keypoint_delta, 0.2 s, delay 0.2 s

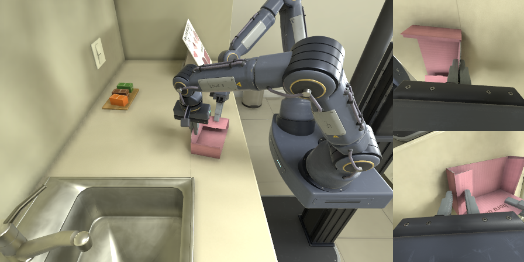R 83 507 754, -17 91 -38, -25 -41 -88, 25. L -7 485 639, 7 97 25, -96 0 27, 1. Base. Camera 555, 0 61 80, 100 0 0

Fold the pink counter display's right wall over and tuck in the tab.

R489511463518505569519533571 L500503500505499499497499501 B500500500
